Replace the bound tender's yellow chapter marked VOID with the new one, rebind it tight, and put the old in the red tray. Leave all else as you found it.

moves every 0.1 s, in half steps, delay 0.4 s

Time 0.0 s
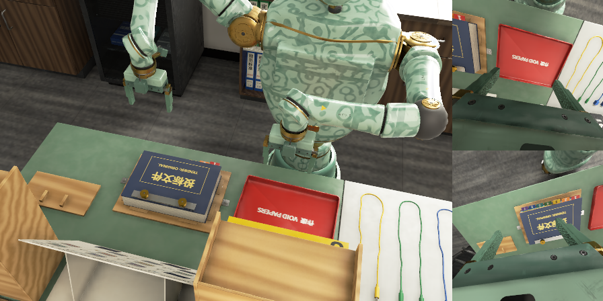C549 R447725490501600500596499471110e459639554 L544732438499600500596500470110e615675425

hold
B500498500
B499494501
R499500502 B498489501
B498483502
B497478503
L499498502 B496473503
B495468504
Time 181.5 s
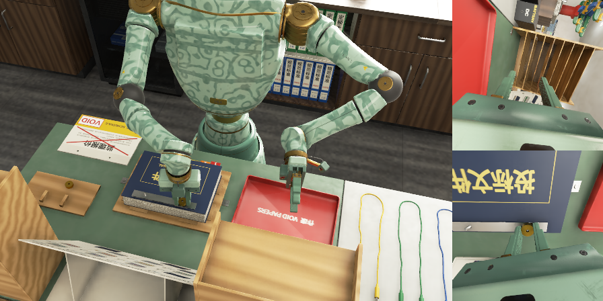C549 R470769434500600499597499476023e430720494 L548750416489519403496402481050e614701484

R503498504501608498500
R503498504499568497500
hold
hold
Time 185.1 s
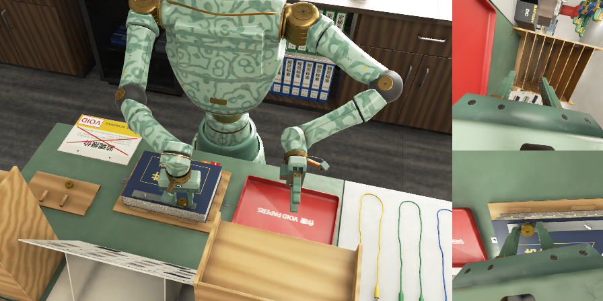C549 R471769434501600500401501485036e431721495 L549751416489519403496402481050e614701484

R500498500500458500500
R499498502
hold
R499498502500526500500
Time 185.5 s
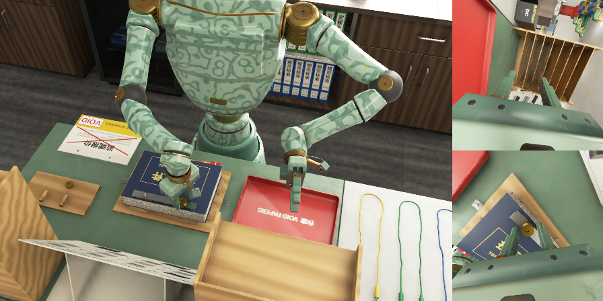C549 R471769434501600501447501415036e431721495 L549750416489519403496402481050e614701484

R499498502500574500500
R499498502500606500500
R499500502500616500500e502506501
R501500503500616500500
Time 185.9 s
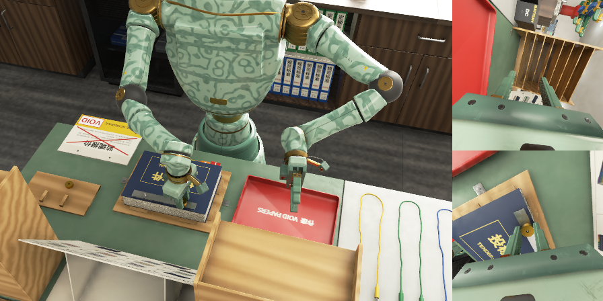C549 R471769434501600501454501411025e431721495 L549751416489519403496402481050e614701484

R501498503500616500500
R501498503500616500500
R501498503500618500500
R501500503500618500500
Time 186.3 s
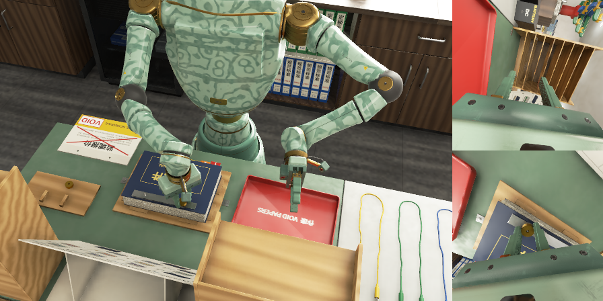C549 R471769434501600501405501470025e431722495 L549751416489519403496402481050e614701484

R501500503500616500500
R501500503500616500500
R503500504500616500500
R504500502500616500500
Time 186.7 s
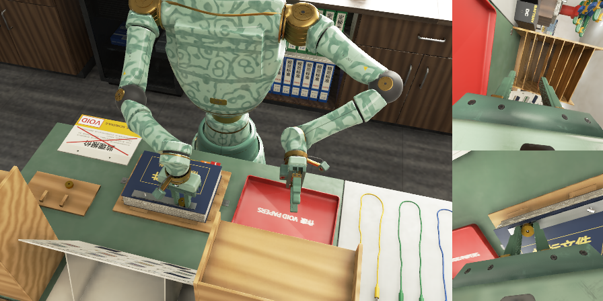C549 R470769434501600500417501556025e431721495 L548750416489519403496402481050e614701484

R504500502501616498500
R504500502501616498500
R502500501500618500500
R502500501500618500500
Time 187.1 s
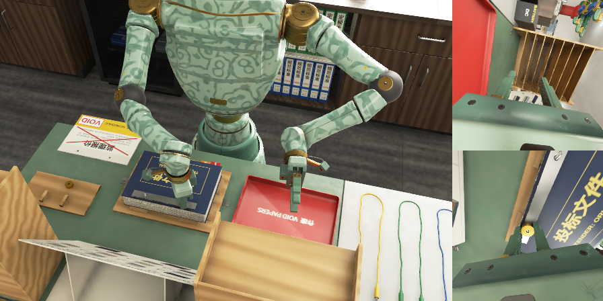C549 R470769434501600500491500600025e430721495 L548751416489519403496402481050e614701484

R502500501498616499500
R502500501498616499500
R502500501500616500500
R502500501500616500500
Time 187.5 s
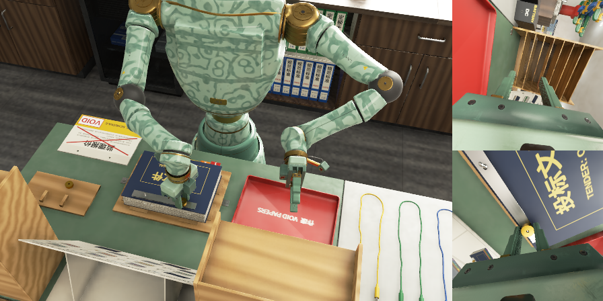C549 R470769434501600500573500569025e430721494 L548750416489519403496402481050e614701484

R502500501498616499500
R502500501498616499500
R501500503498616499500
R501500503499618497500
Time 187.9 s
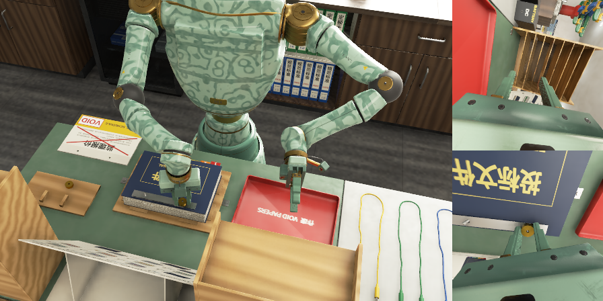C549 R471769434500600500599500487025e430720494 L548750416489519403496402481050e614701484

R501500503499618497500
R501500503501590498500
R501500503500542500500
hold
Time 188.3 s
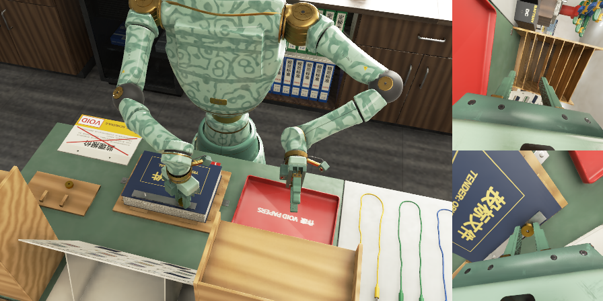C549 R471769434500600499552500415025e429719494 L549751416489519403496402481050e614701484

hold
R499500502500500500511
hold
R499498502
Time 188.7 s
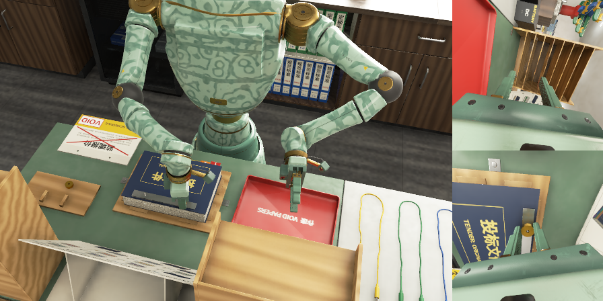C549 R471769434500600500502500400025e429719494 L549751416489519403496402481050e614701484

R499498502
R499498502500490500500
R499500502500450500500
R500500500500406500500
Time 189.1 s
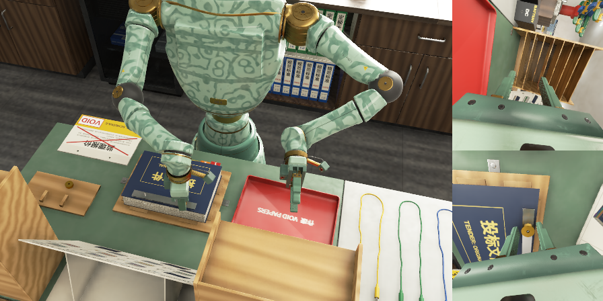C549 R471769434500600500502500400036e429719494 L549750416489519403496402481050e614701484

R500498500500386500500
R500498500500384500500
R500498500500384500500
R500500500500382500500
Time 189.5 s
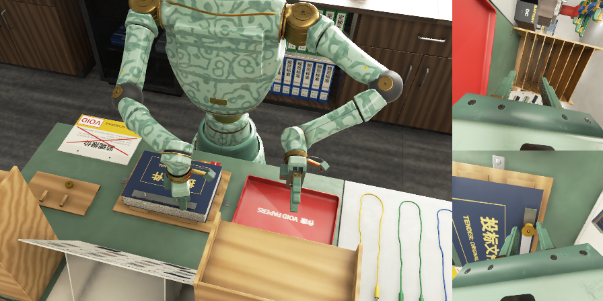C549 R471770434500600500528500404036e429719494 L549750416489519403496402481050e614701484

R500500500500382500500
R501500503500384500500
R501498503500384500500
R500498500499384502500
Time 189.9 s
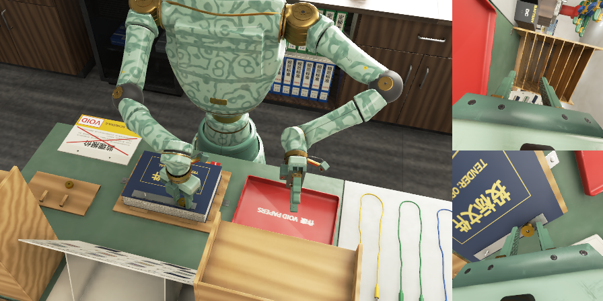C549 R471769434501600500592499461036e429720494 L549750416489519403496402481050e614701484

R500500500499384502500
R500500500500384500500
R500498500500384500500
R499498502500384500500
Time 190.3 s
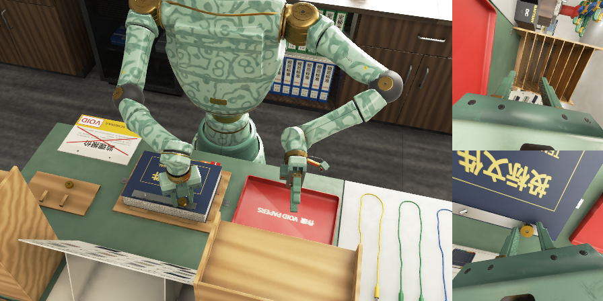C549 R471769434501600500588499548036e430720494 L549750416489519403496402481050e614701484

R499500502500384500500
R500500500499382502500
R500498500499382502500
R500498500500384500500
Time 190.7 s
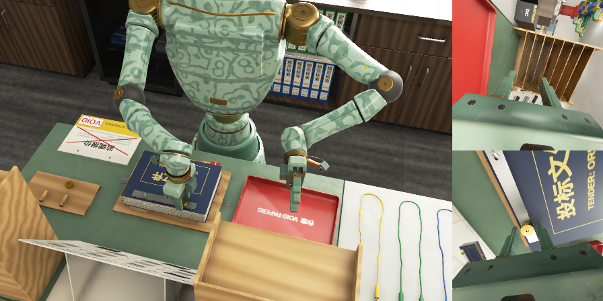C549 R471769434502600500518500598036e430721494 L549750416489519403496402481050e614701484

R500498500500384500500
R499500502500384500500
R501500503500384500500
R500498500498384499500
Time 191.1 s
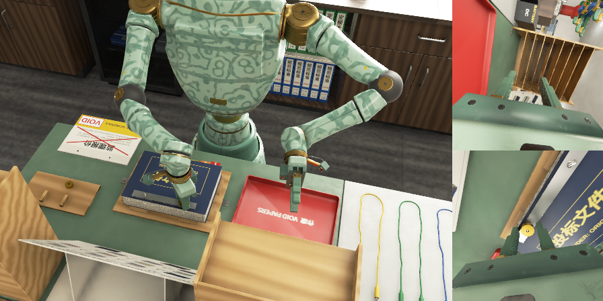C549 R471769434501600500434500575036e431721494 L549750416489519403496402481050e614701484

R500498500498384499500
R500500500500384500500
R500500500500382500500
R500498500500390500464
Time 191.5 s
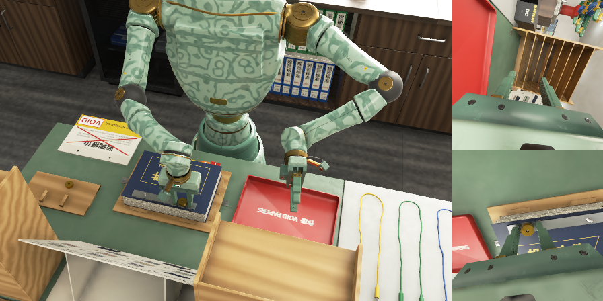C549 R471769434501600501400501496036e431721495 L549750416489519403496402481050e614701484

R499498502500434500500
R499498502500478500500
hold
R499498502500508500500
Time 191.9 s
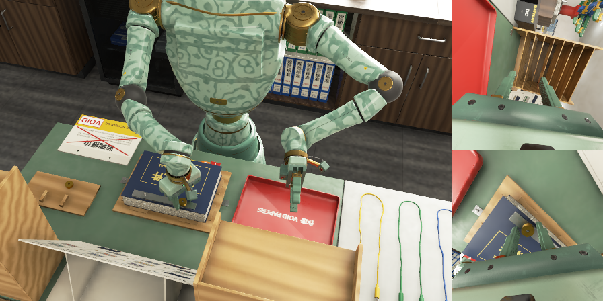C549 R471769434501600500440501420031e431721495 L549751416489519403496402481050e614701484

R499498502500550500500
R499498502500594500500
R499498502500614500500
R501498503500616500500e504504502
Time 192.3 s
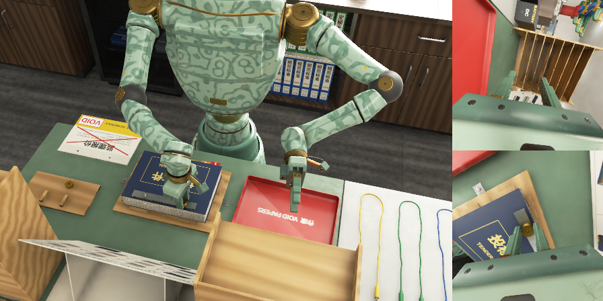C549 R471769434501600500456500410025e431721495 L549751416489519403496402481050e614701484

R501498503500616500500
R501498503500616500500
R501498503500616500500
R501500503500618500500
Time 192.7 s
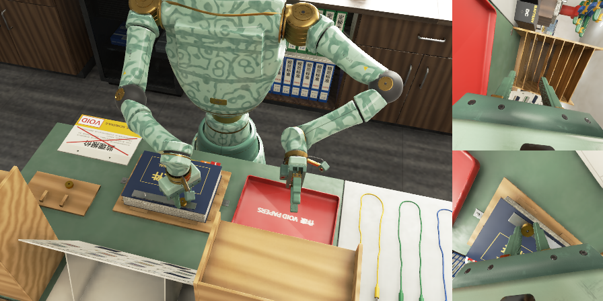C549 R471769434501600500408501460025e431722495 L549751416489519403496402481050e614701484

R503500504500618500500
R503500504500616500500
R503500504501616498500
R504498502499616497500
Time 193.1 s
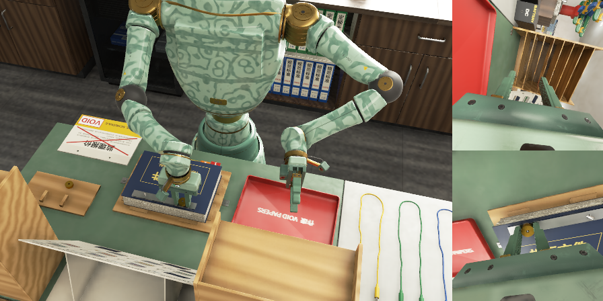C549 R470769434501600500411501546025e431721495 L548751416489519403496402481050e614701484

R504498502498616499500
R504500502500618500500
R504500502498616499500
R504500502498616499500
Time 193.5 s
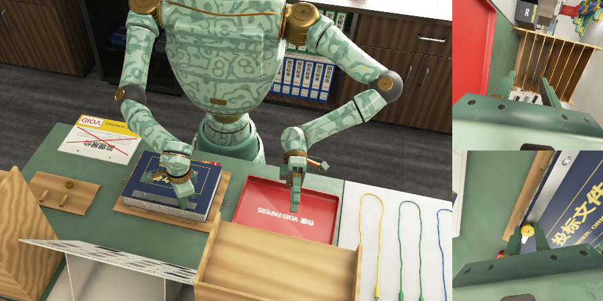C549 R470769434501600500480500598025e430721495 L548751416489519403496402481050e614701484

R504500502500616500500
R504500502500616500500
R504500502498618499500
R502500501498618499500
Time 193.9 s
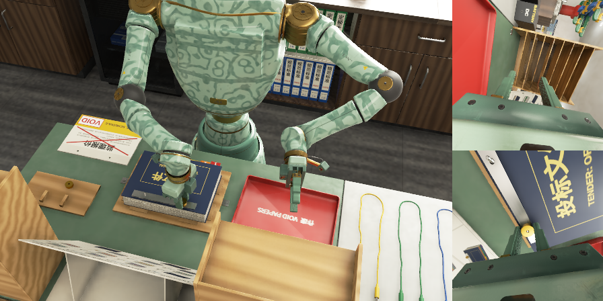C549 R470769434501600499564500577025e430721495 L548750416489519403496402481050e614701484

R502500501499616497500
R502500501499616497500
R502500501501616498500
R502500501498616499500
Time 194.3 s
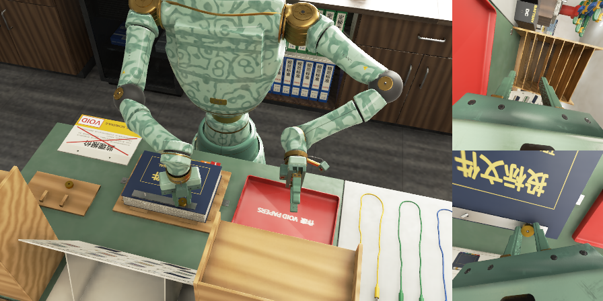C549 R471770434500600499600500498025e430720494 L548751416489519403496402481050e614701484

R502500501498618499500
R501500503499610497500
R501500503499568497500
R501500503500522500500
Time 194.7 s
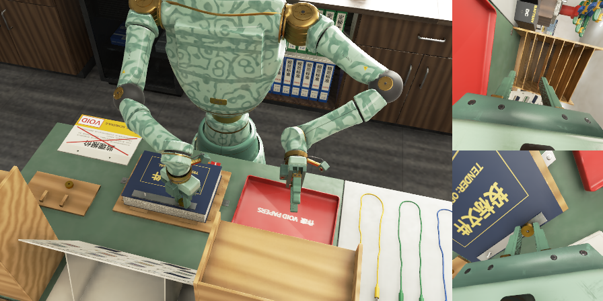C549 R471770434500600500561500421025e430720494 L549750416489519403496402481050e614701484

hold
R501498503500500500500
hold
R501498503500500500511
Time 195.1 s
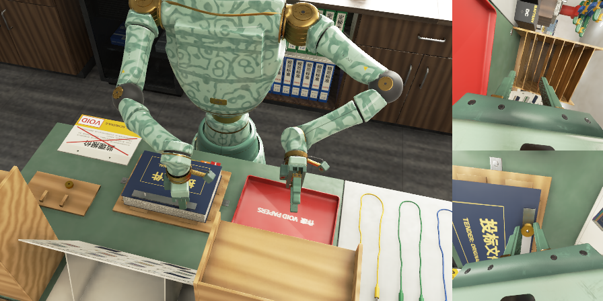C549 R471770434501600500502500400025e429719494 L549751416489519403496402481050e614701484

hold
hold
R499500502
R499500502500492500500
R500500500500450500500
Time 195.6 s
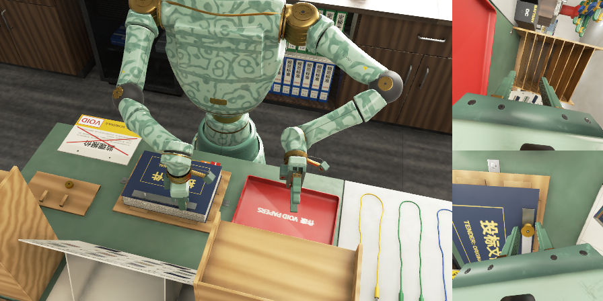C549 R471769434501600500502500400036e429719494 L549750416489519403496402481050e614701484

R500498500500406500500
R500498500500386500500
R500498500500384500500
R500500500500384500500
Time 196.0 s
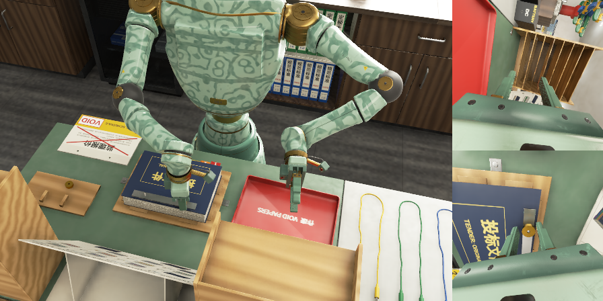C549 R471770434501600500518500402036e429720494 L549750416489519403496402481050e614701484

R499500502500384500500
R499500502500384500500
R500498500500382500500
R500498500499382502500
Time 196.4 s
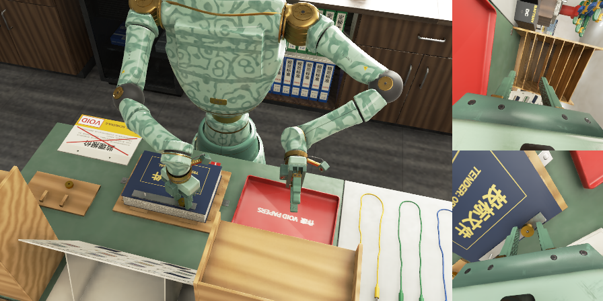C549 R471770434501600500587499451036e430720494 L549750416489519403496402481050e614701484

R500500500499384502500
R499500502500384500500
R501498503500384500500
R500498500500384500500
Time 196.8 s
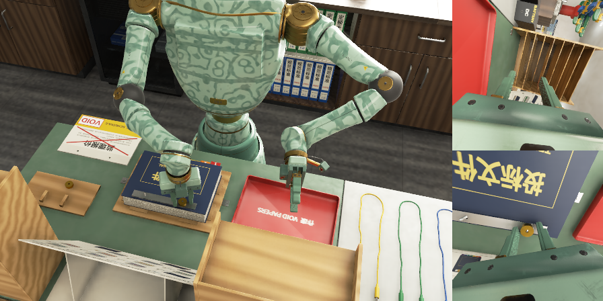C549 R471769434501600499593499538036e430720494 L549750416489519403496402481050e614701484

R500498500500384500500
R500498500500384500500
R500500500499384502500
R500500500497382501500
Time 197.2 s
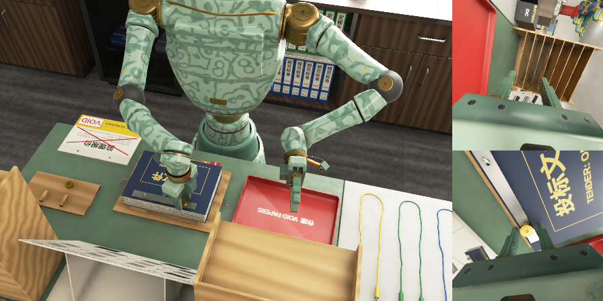C549 R471770434502600500529500596036e430721495 L549750416489519403496402481050e614701484

R499500502500384500500
R499498502500384500500
R500498500500384500500
R500500500500384500500
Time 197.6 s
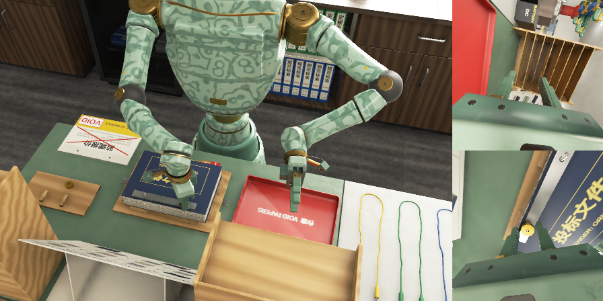C549 R471770434501600500443501582036e431721495 L549750416489519403496402481050e614701484

R500498500500384500500
R499498502500384500500
R499498502500390500464
R500500500500432500500
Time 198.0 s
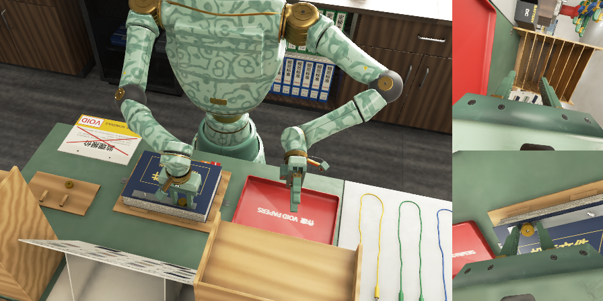C549 R471770434501600501400501507036e431721495 L549750416489519403496402481050e614701484

hold
hold
R502500501500508500500
R502500501498548499500
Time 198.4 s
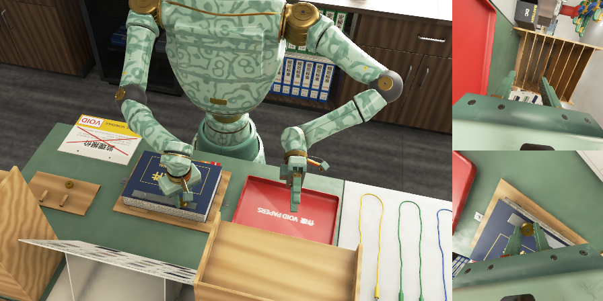C549 R470769434500600500421500439024e431721495 L548750416489519403496402481050e614701484

R502500501498590499500
R501500503501608498500
R501500503501612498500
R501500503501612498500
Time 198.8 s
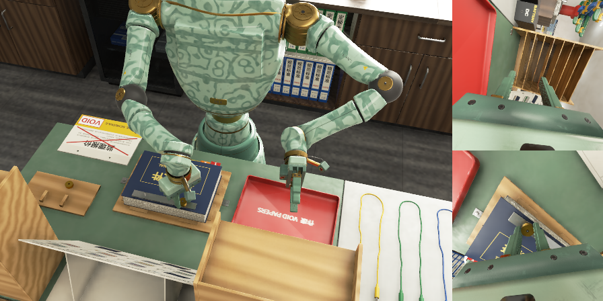C549 R471769434500600500413500451024e431721495 L549751416489519403496402481050e614701484

R503500504501614498500e504504502
R503500504501612498500
R503500504501612498500
R503500504501612498500
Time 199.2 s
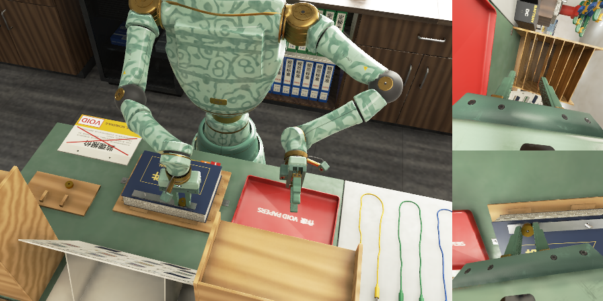C549 R470770434501600500405501531023e431721495 L549751416489519403496402481050e614701484

R504500502500612500500
R504500502500612500500
R504500502499612497500
R504500502499612497500
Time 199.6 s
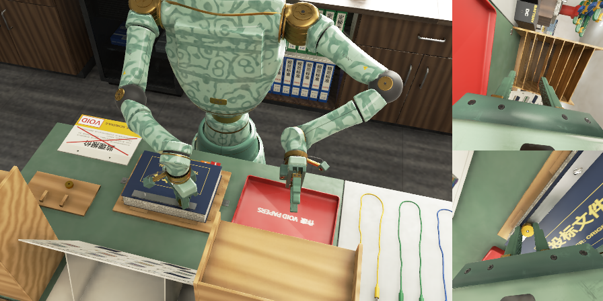C549 R470770434501600500462500592023e431721495 L548751416489519403496402481050e614701484

R504500502501614498500
R504500502500612500500
R504500502500612500500
R503500504501614498500
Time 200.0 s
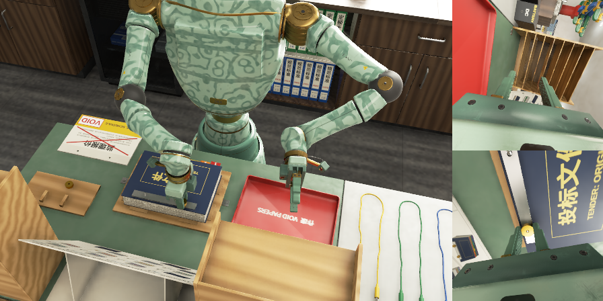C549 R470770434501600500545500589023e430721495 L548750416489519403496402481050e614701484

R503500504499614497500
R504500502498614499500
R504500502500614500500
R504500502501614498500
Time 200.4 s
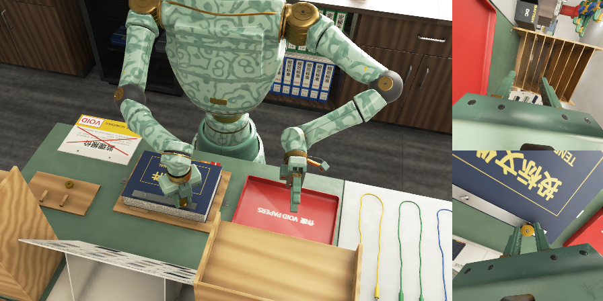C549 R471770434501600500597499525025e430721495 L548751416489519403496402481050e614701484

R502498501501614498500
R502498501500614500500
R502498501498606499500
R500500500498566499500
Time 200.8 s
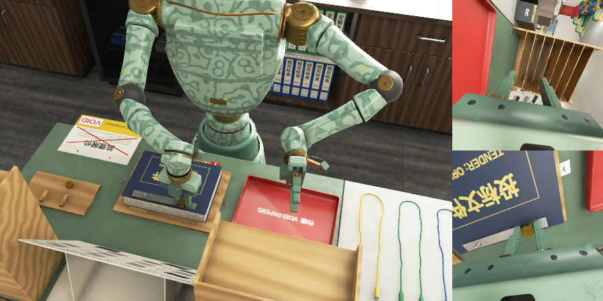C549 R471770434500600500582500443025e430720494 L548750416489519403496402481050e614701484

R499500502500524500500
hold
hold
R499500502500524500500
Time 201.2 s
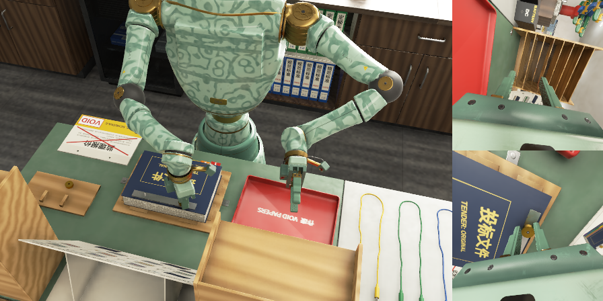C549 R471770434501600500526499404025e430720494 L549750416489519403496402481050e614701484

R499500502500546500500
R499500502500532500500
R498500504500512500500
hold
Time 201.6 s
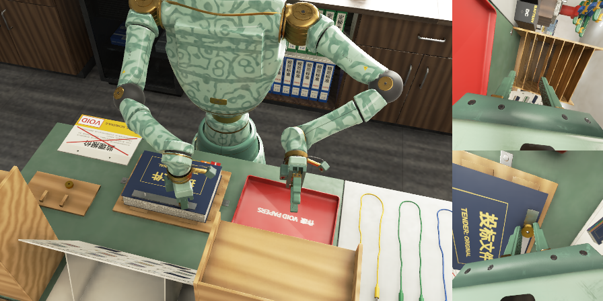C549 R471770434500600500517500401024e430720494 L549751416489519403496402481050e614701484

hold
R496500503500504500513
hold
hold
